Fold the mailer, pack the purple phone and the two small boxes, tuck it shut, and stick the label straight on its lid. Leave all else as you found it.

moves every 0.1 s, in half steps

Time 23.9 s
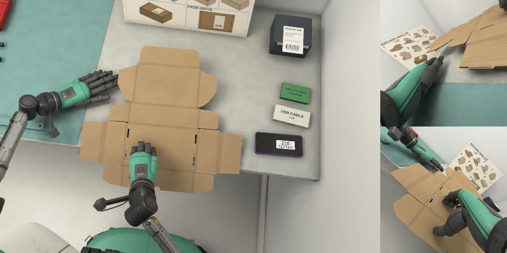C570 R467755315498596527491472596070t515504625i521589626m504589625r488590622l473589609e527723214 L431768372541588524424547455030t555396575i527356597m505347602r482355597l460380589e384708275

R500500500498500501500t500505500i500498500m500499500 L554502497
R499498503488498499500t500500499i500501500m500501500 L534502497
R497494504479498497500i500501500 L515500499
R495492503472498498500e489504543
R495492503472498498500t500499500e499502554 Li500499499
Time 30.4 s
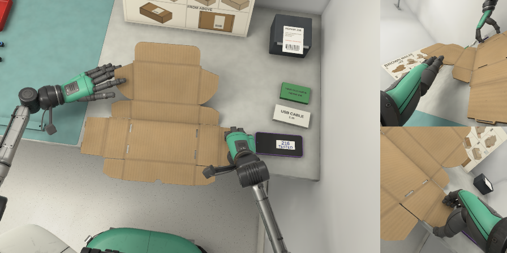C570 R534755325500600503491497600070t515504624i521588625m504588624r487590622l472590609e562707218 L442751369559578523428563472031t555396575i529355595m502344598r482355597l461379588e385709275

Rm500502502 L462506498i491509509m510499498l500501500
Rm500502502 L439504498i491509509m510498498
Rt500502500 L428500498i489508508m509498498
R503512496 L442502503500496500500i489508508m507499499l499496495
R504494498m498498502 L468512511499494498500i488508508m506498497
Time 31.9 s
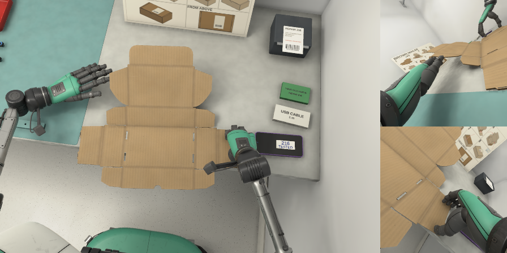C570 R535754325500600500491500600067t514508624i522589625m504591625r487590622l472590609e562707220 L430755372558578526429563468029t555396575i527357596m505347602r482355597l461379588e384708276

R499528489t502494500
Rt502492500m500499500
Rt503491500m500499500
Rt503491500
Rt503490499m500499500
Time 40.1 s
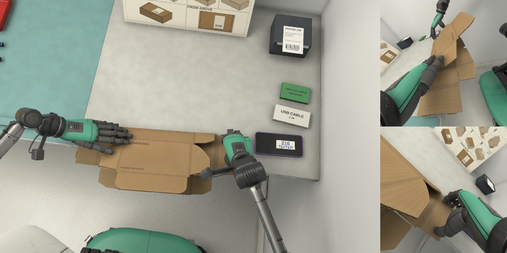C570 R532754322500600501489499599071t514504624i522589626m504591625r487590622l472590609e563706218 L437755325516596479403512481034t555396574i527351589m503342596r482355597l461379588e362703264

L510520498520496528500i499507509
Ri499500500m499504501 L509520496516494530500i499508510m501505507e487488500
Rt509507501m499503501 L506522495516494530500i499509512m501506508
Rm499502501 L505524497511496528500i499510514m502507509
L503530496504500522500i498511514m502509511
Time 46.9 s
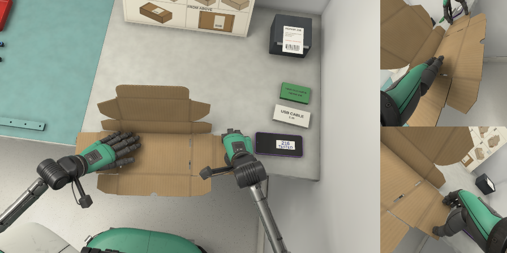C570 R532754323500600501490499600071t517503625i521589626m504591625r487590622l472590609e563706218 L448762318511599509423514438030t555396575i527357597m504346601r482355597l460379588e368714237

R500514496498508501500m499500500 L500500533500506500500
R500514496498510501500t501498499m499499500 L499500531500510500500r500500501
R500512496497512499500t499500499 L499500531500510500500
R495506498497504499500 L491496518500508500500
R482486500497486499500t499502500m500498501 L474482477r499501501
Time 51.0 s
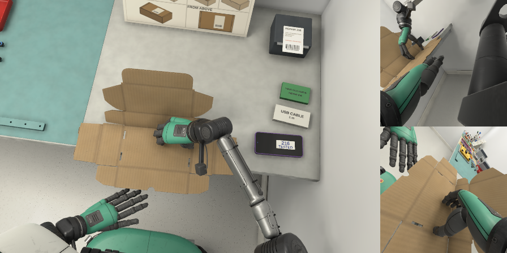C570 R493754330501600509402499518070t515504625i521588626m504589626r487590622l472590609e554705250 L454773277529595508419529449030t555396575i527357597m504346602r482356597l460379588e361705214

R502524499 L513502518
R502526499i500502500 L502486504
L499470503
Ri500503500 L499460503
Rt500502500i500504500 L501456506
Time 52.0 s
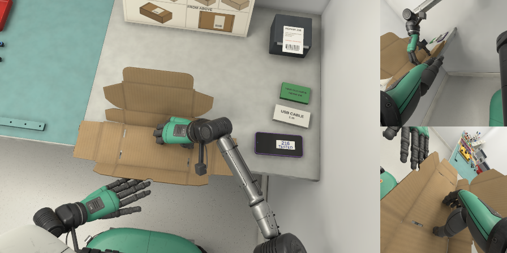C570 R493754331501600510402499518070t515504624i520588625m504590626r487590622l472590609e553705250 L457759285529596507419528448030t555396575i527357597m504346602r483357601l461382591e362706215

Ri501505500m500500499 L506472550l499494491e510518531
Rt499502500 L503480554501500502500r499496495l498493490e511520537
Ri503504501 L503488554500500504500r499496494l498493490e515520541
L502498552498502510500r499496494l497494491e521522543
Rt498501501 L502504550497502512500r498496494l497496491
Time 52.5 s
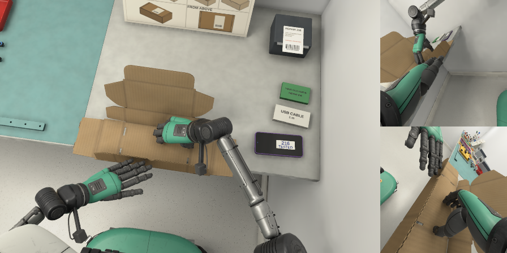C570 R493754331501600510402499519069t516505624i519590626m504589625r487590622l472590609e554705250 L458755296526596507418525449030t555396575i527357597m504346602r483357600l462378587e365711224

Ri504503500 L500510547496500515500r498496494l497496492
Rt498500501 L499516540496500515500r498496493l497498493
L498522534496500515500r496496493l499500500
Rt498500500i504502499 L499524525499500516500r495496493l501501504
Ri503501500 L498524519498498514500r494497493l501502505
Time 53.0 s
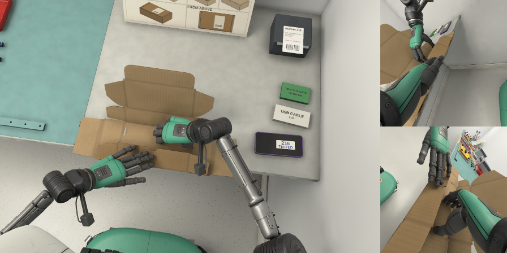C570 R493754331501600510402499519071t515505625i521591625m504589625r487590622l472590609e553705251 L457758304515599506415516450030t555396575i527357597m504346601r488354596l459375581e370715232

R503526496497496499500t499500500i503500500 L499524516497498512500r494497494
L500526513m500502502r493497493l501502502
Ri503499500 L500528509r493503501
L501530506491498509500m498504505r492503502
Rt501502500i503498501 L500532504m497504505r492504505l500503504
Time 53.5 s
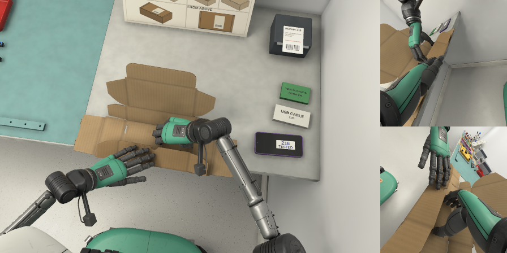C570 R493754331501599510402499518072t514503625i521592625m504589625r487590622l472590609e553705251 L457760306513599510415517450031t555396575i527357597m506343597r485350587l460376583e370715232

L500534504r491504506l500503505
Ri502497501 L500536504m497506507r491505507
Rt502502500 L498534505m497506507r492506509l500503503
Ri502496500 Lm497506508l501504505
Rt502503500 Lr493509511l501505506
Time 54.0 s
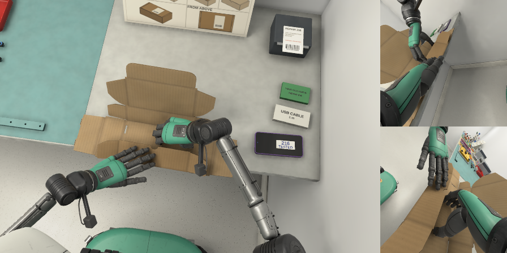C570 R493754331500599510402499518072t514503624i521591625m504589625r487590622l472590609e553705251 L458761306515598512415519451031t555396575i527357597m505343597r482349588l460376584e370715231

Rt503503500i502495500 L497528504m497508509l501503503
R505524497i502495501 L498510501483498510500m497510510r493509511l501505505
Rt503504501 L499494498481498507500m498509510r493509511l500501501
Ri502494501 L498486490482496500500m499508509l500499498
Rt503504501i501493501 L498484481486496493500m499507507r495508509
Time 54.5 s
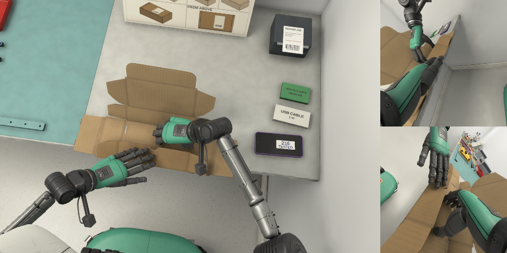C570 R493754331501600510402499518072t515503624i522592625m504589625r487590622l472590609e553705251 L458758305516598509415519451027t555396575i527357597m503351606r480354595l461381590e369715231

L496486469490496489500m500502502r496506507l499497496
Ri500492501 L499488461496498486500m501495495r497505505l499497496
L499496452498498486500m502493493l499497496
Rt503505501 L498504450500498487500r499503502e483478450
Ri500492501 L498510450r500501501
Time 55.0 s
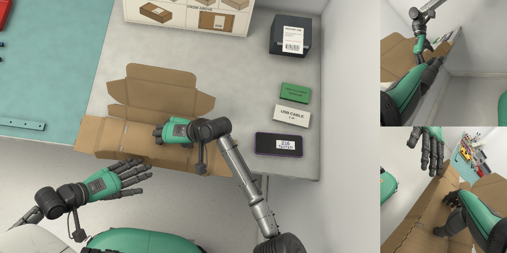C570 R493754331500600510401499517072t515503624i522591625m504589625r487590622l472590609e553705251 L458755294528596508419528449029t555396575i527357597m504347603r476361602l461380589e364710222

Ri500491500 L497514453r504497498
Rt503506500 L499510470r506495496
Lr505496496
Rt503507500
Ri500490501
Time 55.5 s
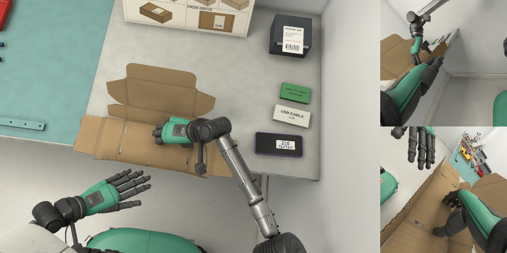C570 R492754331500600510401499517073t515503624i522591625m504589625r487590622l472590609e553705251 L457757288529595508419529449029t555396575i527357597m504347602r482356598l461380589e362707216

Lr501499499
Rt503508501
Ri500489501
Rt504508501 L504502503
Ri500488500
Rt504509500 L502502504
hold
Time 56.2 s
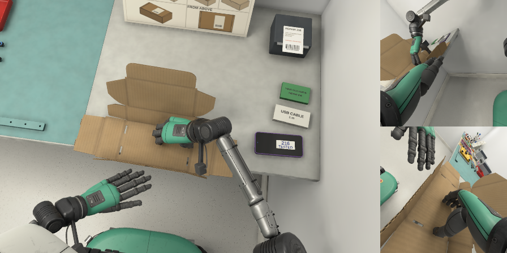C570 R492754331500600510401499517072t515503624i521590625m504589625r487590622l472590609e553705251 L458757288529595508419529449029t555396575i527357597m504347602r482355597l461380589e363708216

hold
Rt504510500i499488500
R507516497t504510501
R506502499
R504498505496506497500t504510501
R501502511499514498500
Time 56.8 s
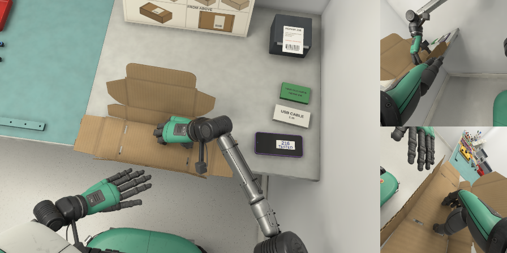C570 R493754331501600508402500519058t518511625i520579625m504589625r487590622l472590609e554705251 L458757288529595508419529449029t555396575i527357597m504347602r482355597l461380589e363708216

R499510512500516500500t501502500i500499501 L493498508500504500500
R501524506t500499500i501503501 L481492525500514500500
R502530504t499499500i500506501 L479488539500516500500
R503532501t498498500i500509501 L489488547
Rt497497500i500511500 L503492547498502501500
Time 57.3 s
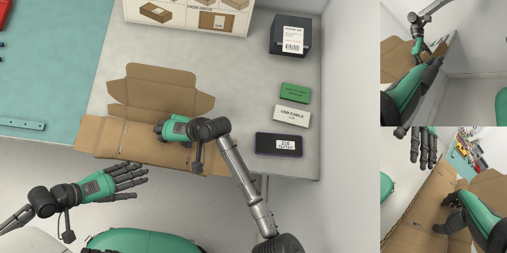C570 R493754332501600509403499525059t518509625i521576626m504589625r487590622l472590609e553705251 L455755293529595506415529456029t555396575i527357597m504347602r482355597l461380589e358706227

Rt497497500i500515500 L507494552497500504500l499497496
Rt496496500i500517500 L507498552497500508500
R504532500499500498500t496495500i499519500 L504504551497500512500l498496495
Rt495494500i499521499 L504510547498500514500l498496494
Rt495493499i500523498 L504518545498500514500l497497494
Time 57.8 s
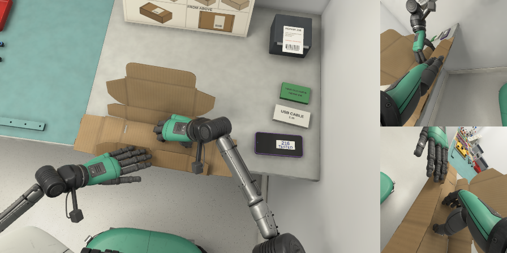C570 R493754332501600509403499525067t517508625i520592626m504589625r487590622l472590609e553705251 L456755306521598504413521456029t555396575i527357597m504347602r484355597l461378586e363711236

Rt494492499i500519497 L503522539498500514500l498498495
Rt494493499i500497500 L501524530499500516500r497500500l498498495
R509528500t494493500i500490502m500501501 L502524523501498515500r496502502l499499495
Ri501490502 L501526517498498514500
Ri502490501m501502501 L499528512l499499496
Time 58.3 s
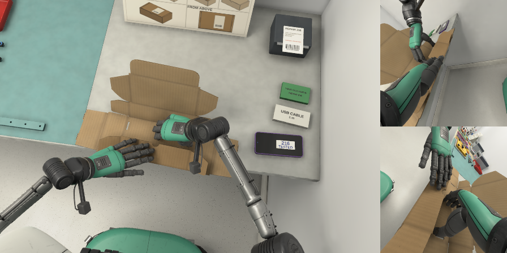C570 R492754333502600509403500526075t513502624i519596625m503588625r487590622l472590609e552705251 L456759311513599508411515457031t555396575i527357597m506344599r487351592l459377582e367713241

Ri502489501m501502501 L500530509494498510500l500498499
Ri502489501 L501534506m498504504r494505506l501501503
Rt499499500i502489501 L500536504m497505506r493506508l501502505
Ri502489501m501502501 L500538504m497505506r493508510l501504505
L500540504m497507508r492509511l501503505
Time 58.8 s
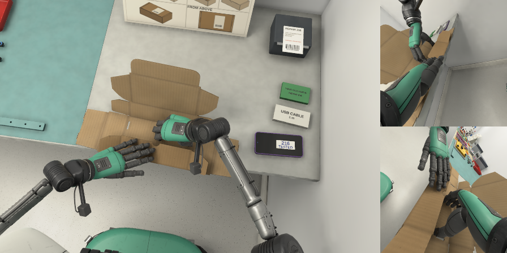C570 R492754333501599510403499526074t512501624i520591625m504589626r487590622l472590609e552705251 L456761311516598511412519457032t555396575i527357597m506342596r486349589l460374582e367713240

Rt501501500i502490501 L500540504m497508510r492510512l500504505
Rt502501500i502490501 Lm496508510r491511513
Rt503502500 Lm497509511r491512515
Lm497508510r491513515l500504505
Rt504503501i502489501m500501500 L497524504479498517500m497509511r490515516l500503503
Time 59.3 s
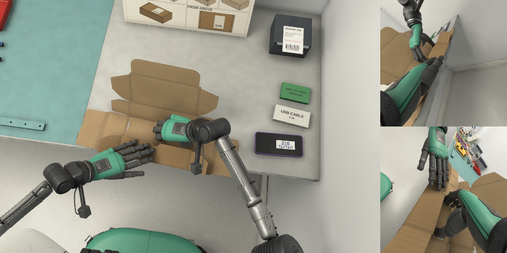C570 R492754333501599510403498525074t512502624i521591625m505590626r487590622l472590609e553705251 L456761311517598514412521458031t555396575i527357597m504343598r485350591l460376584e366713239

L496502502477498513500m497510511r490518518l501504504
Rt504504501i502488501 L496486495477498508500m498508509r491518517l500502502
Rt504504500i501488500 L495482485480496500500m499507508r492517516l500501500e498500496
Rt504504500i500487500m499499499 L494482474486496493500m500506505r493515513l500498497e490494478
L495484461490496487500m502498497r495510509l500497496
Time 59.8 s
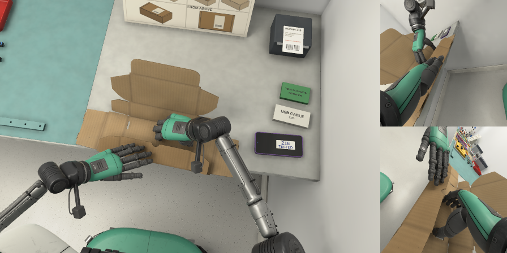C570 R492754333501600510403498525074t514502624i522591625m504590626r487590622l472590609e553705251 L456756308520598507412521457026t555396575i527357597m502353609r477363605l461382591e364712238

Rt504505501i500487500 L496488453494496487500m502495494r496508506
Rt504506501i499486500 L497496446497498488500m502493493r499505504
Rt504507501 L496504444498498490500r500502501l499497496
L496510444r504494496
Rt504508501 L495512456499500498500r506489492
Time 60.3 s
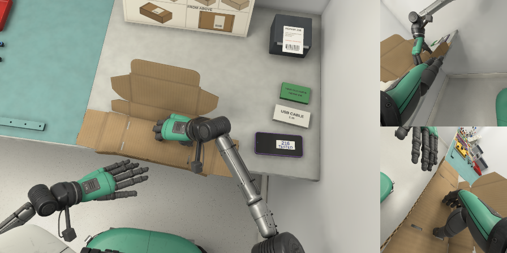C570 R492754333501600509403498525072t514502624i522589625m504589625r487590622l472590609e553705251 L455755293530595506416529455030t555396575i527357597m504346602r477366608l461380589e358706227

L499506479r507490492
Rt505509501 Lr504494494
Ri499488501 Lr502496495
Rt505509501 Lr500496495
Ri499489501 L495500504499502503500r500497497
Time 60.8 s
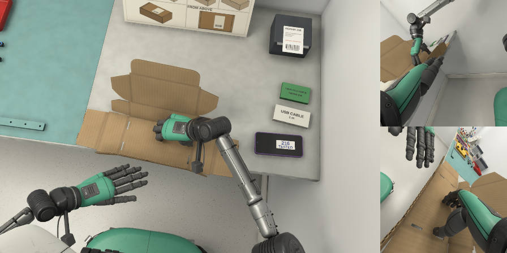C570 R492754333500600510403498524071t514503624i522588626m504589625r487590622l472590609e553705251 L454756292530595506415529455030t555396575i527357597m504346602r482356598l461380589e357705225

R507530497t505510501 L467492515502512510500
Ri499489500 L437480530505524515500
Rt506510501 L414468543506528517500e433430565
L408460548503524516500e438422556
L406450549500516513500e446418541
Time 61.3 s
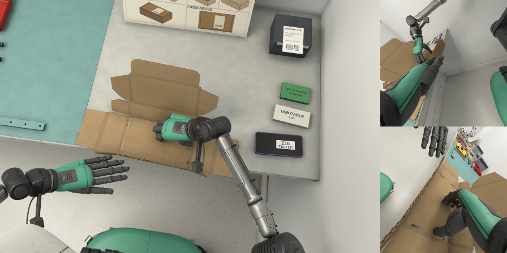C570 R492754333501600509403498524071t514502625i521588626m504589625r487590622l472590609e553705251 L436749299519598505406520473030t555396575i527357597m504346602r482355598l461380589e345692237

Rt506511500 L409444552497510512500
L424446565495504513500
Rt506512500i498490500 L441452581495500513500
L459460601494494516500
L476468613493492519500
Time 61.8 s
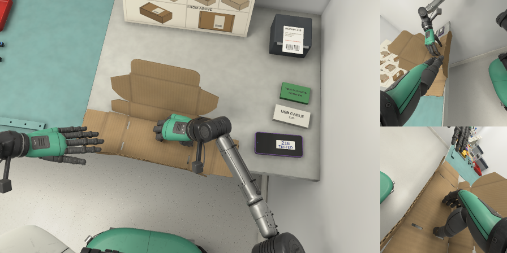C570 R493754333501600509403498524071t514503624i521589625m504589625r487590622l472590609e553705251 L420737318507600502404507473030t555396575i527357597m504346602r482355598l461380589e340682247

L488472619494492520500
Rt507512500 L491474613495492518500
L494480576497494512500
L498492534
Rt507513501
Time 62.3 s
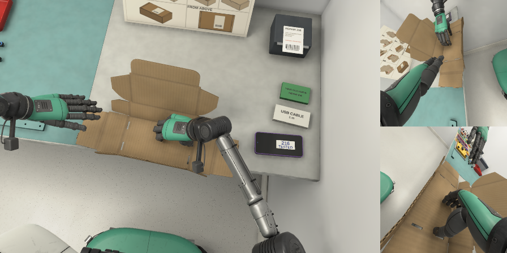C570 R493754333501600509403498524071t514503624i521589625m504589625r487590622l472590609e553705251 L418732336496600499405496469030t555396575i527357597m504346602r482355598l461380589e350690263

hold
hold
Li500502502m500502502
Rt507513500 Lt502506507i501509509m500522517r501510509l500499499
Ri500494500 Lt496512513i502516514m500578521r503555524l502521514
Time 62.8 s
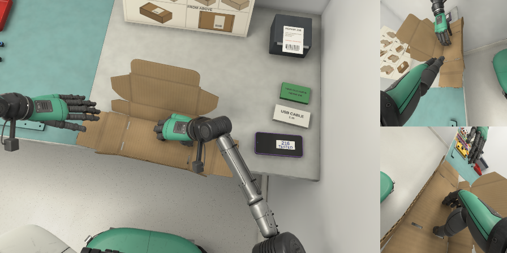C570 R493754333501600510403499524067t515505625i520584625m504589625r487590622l472590609e553705251 L418732336496600499405496469022t556400579i527363603m504363615r483363605l461381590e350690263

Lt488518516i502526519m501606482r507597499l511564511
Ri500498500 Lt477519512m501580444r507588455l517580477
Lt484512506m501532448r499547443l512553451
Rt506511500i501500501 Lt490504499i500507504r500509465l507515458
Ri501500501 Lt498503501i500505503m500500493r501500486l502499483
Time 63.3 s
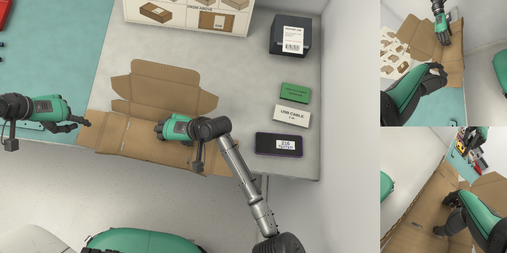C570 R493754333501600510403499524066t516505624i520584625m504589625r487590622l472590609e553705251 L418732336496600499405496469000t533419593i529387620m505461568r489463563l477463557e350690263

Ri501501501 Lt500503502m500499495r501499494l501499495
Ri501502501 L503514521498496501500t500503502r501500498
Ri501503501 L509534551496486506500i500501500r500500499
Rt505510501i501504501 L514552577494480510500
Rt505509500i501505500 L518558589494476512500
